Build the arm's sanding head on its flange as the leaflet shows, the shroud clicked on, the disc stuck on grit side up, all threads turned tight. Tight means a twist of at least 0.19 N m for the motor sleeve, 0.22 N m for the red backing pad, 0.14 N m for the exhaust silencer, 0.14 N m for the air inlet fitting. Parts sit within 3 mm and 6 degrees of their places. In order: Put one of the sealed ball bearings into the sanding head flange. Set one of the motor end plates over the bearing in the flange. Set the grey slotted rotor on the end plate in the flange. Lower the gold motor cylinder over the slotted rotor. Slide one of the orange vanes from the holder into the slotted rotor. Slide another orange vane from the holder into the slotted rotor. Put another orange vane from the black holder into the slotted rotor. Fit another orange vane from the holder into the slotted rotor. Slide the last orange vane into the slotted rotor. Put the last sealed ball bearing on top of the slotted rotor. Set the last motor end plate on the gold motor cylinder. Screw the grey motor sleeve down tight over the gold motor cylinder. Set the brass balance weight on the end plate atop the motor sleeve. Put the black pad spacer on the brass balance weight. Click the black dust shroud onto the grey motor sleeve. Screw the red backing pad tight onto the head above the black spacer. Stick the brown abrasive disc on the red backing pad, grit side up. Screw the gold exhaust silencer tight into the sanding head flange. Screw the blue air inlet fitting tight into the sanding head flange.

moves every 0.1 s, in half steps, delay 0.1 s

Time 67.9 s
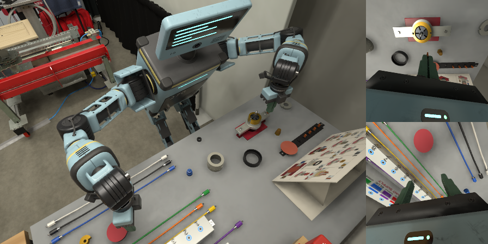C550 R452679304500600500486500599070e404643362 L585680414501600500595500531002e620636482

L482536504
L498526499
L500512500
hold
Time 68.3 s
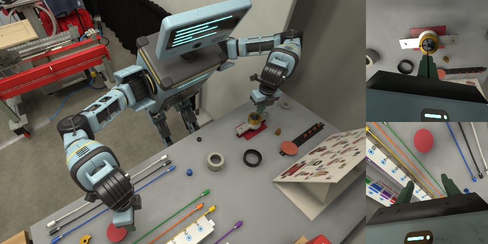C550 R452679304500600500486500599070e404643362 L578686416500600500596500527002e620639481

L500500500
hold
hold
L500516500500502500500
L502532501501502498500
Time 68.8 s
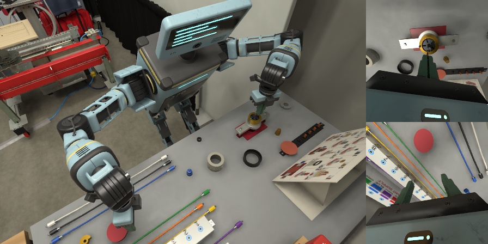C550 R452679304500600500486500599070e404643362 L578687416499600500596501527002e620639481

L502534501
L500526500e502504501
L500518500
L500512500
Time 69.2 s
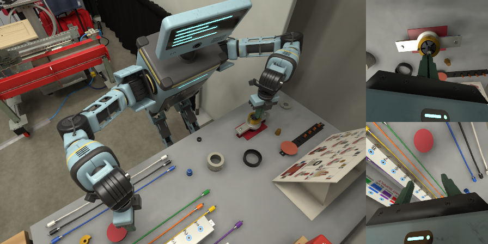C550 R452679304500600500486500599070e404643362 L578693416500600501597500526002e621642480

hold
hold
hold
L500506500
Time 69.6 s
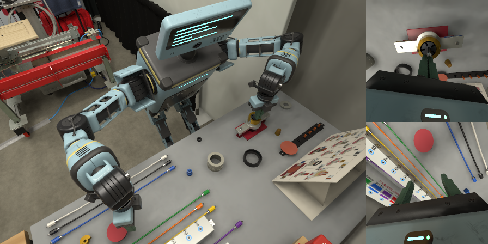C550 R452679304500600500486500599070e404643362 L578695416500600501597500526002e621642480

L500512500
L500516500
L500514500
L502508501
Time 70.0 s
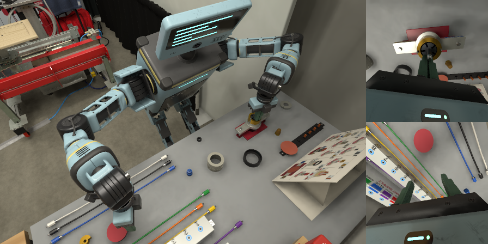C550 R452679304500600500486500599070e404643362 L578698416500600500597500526002e621643480

L502502501500500500510
L500500500500500500507
hold
hold
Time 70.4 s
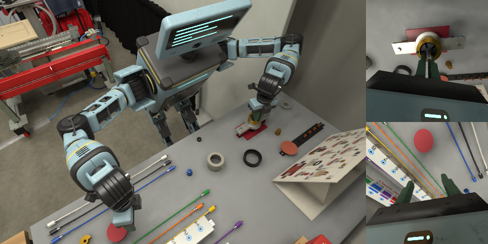C550 R452679304500600500486500599070e404643362 L578698416500600500597500526008e621644480

L500496500
L500468500
L503440499
L521434495
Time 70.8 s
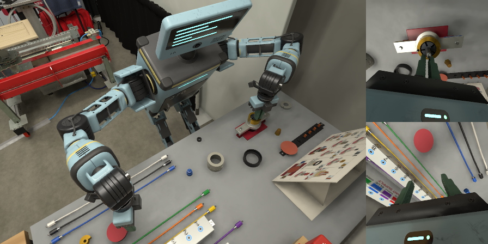C550 R452679304500600500486500599070e404643362 L579695416500600501597500526008e621643481

L544442488500498500509
L572468482500492500500e503492517
L591498478500488500500e505504516
L597522479500486500500e508518511
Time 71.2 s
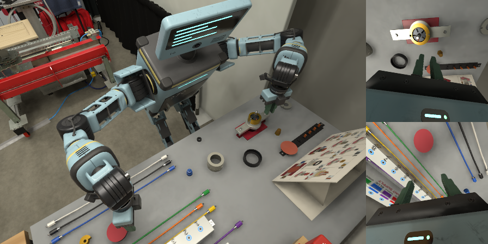C550 R452679304500600500486500599070e404643362 L590684413500600500595500530017e621639483

L593536479500484500500e508524506
L590548480500484500500e506524501
L586554480498486499500
L583554481499486497500
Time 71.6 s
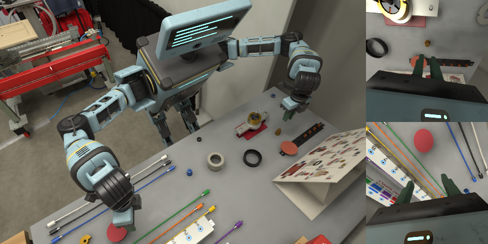C550 R452679304500600500486500599070e404643362 L611692408499600501591501541017e623643484

L583556481501486498500
L584556479500486500500
L580552479498486499500
L563540486499488497500
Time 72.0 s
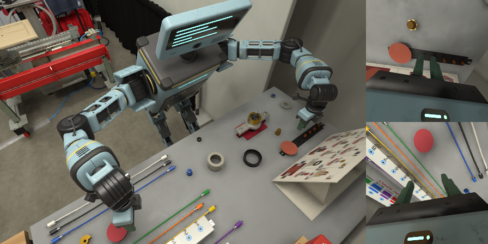C550 R452679304500600500486500599070e404643362 L629704404498600500586501550017e623650481

L543528490499492497500
L521516493
L508506497
hold
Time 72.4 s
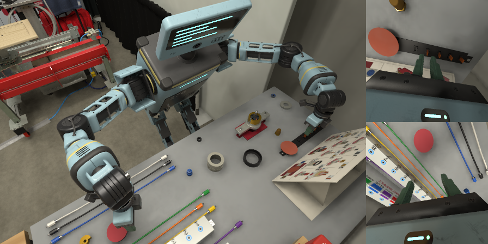C550 R452679304500600500486500599070e404643362 L637709402499600500584501555017e622654478

L500500500
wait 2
L500514500
L500526500e500504500
L500528500
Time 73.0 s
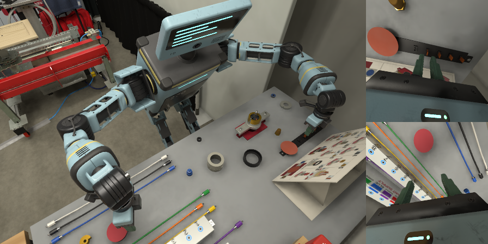C550 R452679304500600500486500599070e404643362 L637710402499600500584501555017e622654478

L499520497
L498514499
L500504500
hold
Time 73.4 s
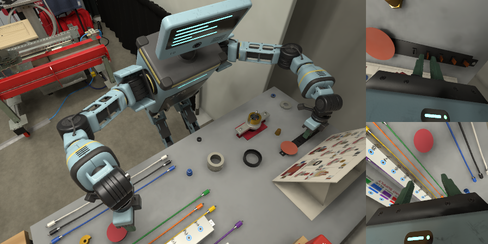C550 R452679304500600500486500599070e404643362 L637715402499600500584501555017e622655477

L500500500500500500483
L500500500
hold
hold
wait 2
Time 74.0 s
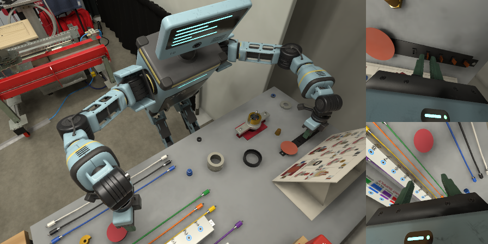C550 R452679304500600500486500599070e404643362 L637715402499600500584501555015e622655477

hold
hold
L500478500
L497456501
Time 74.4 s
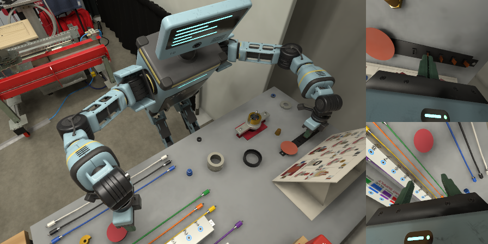C550 R452679304500600500486500599070e404643362 L637715402499600500584501555002e622655477

L477438506500496500500
L453430514500488500500
L433434522500474500500e504462529
L418444526501460503500
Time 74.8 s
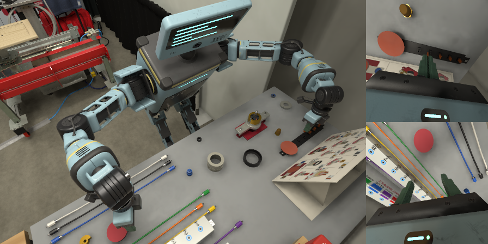C550 R452679304500600500486500599070e404643362 L632703403500600500581500558002e623650480

L414448529501456503500
L412448528502454501500
L412448528502454501500
L412448528501454503500e494466513
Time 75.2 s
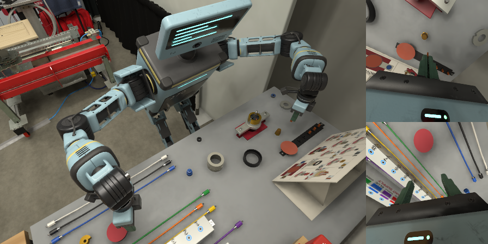C550 R452679304500600500486500599070e404643362 L614691410500600500559500581002e623643486

L410456529501454503500e491462509
L407468530502454501500
L407486530500456500500
L414508529500458500500
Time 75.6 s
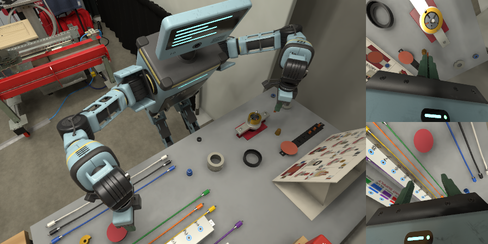C550 R452679304500600500486500599070e404643362 L594681417500600500527500596002e621636488

L446528518501472503500
L479538505501486503500
L498530499
L501512498
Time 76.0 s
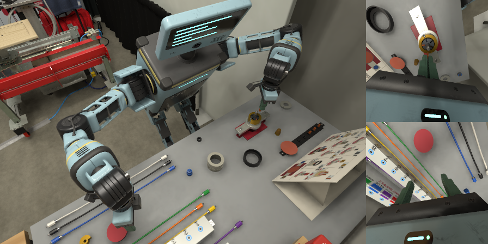C550 R452679304500600500486500599070e404643362 L582686421500600501506499600002e621636487

hold
hold
hold
L500516500
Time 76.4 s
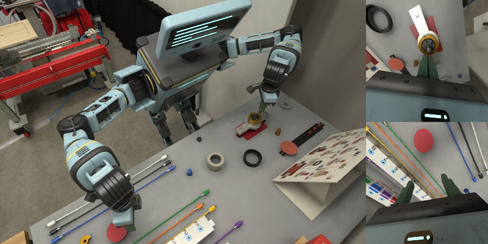C550 R452679304500600500486500599070e404643362 L582687421500600501505499600002e621637487

L500532500
L500532500e504508502
L500524500
L500518500
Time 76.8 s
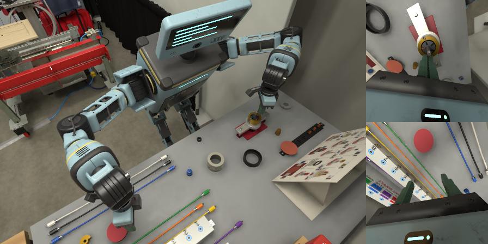C550 R452679304500600500486500599070e404643362 L582692421500600501505499600002e622638487

L500514500
hold
hold
hold
